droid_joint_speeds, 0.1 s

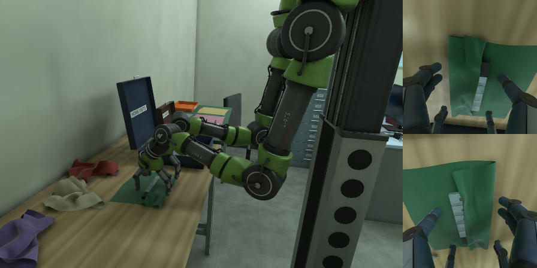R joints -19 4 101 -8 -67 -159, 526 -70 860, -3 9 -100, -100 -1 3, 104, tips 0 -61 146, 12 59 146, -12 60 146. L joints -21 4 101 -10 -68 -156, 523 56 861, -4 -8 -100, 100 0 -4, 102, tips 0 60 146, 12 -59 147, -12 -59 147. Torso joints 663. Base. Camera 219 847 1356, 15 -94 -31, -98 -18 5

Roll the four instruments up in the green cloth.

[-0.03, -0.04, 0.03, 0.00, 0.05, 0.05, 0.18, 0.000, 0.000, 0.000, 0.000, 0.000, 0.000, 0.000, 0.000, 0.000, -0.02, -0.05, 0.04, 0.00, 0.06, 0.04, 0.19, 0.000, 0.000, 0.000, 0.000, 0.000, 0.000, 0.000, 0.000, 0.000, 0.000, 0.000, 0.000, 0.00]
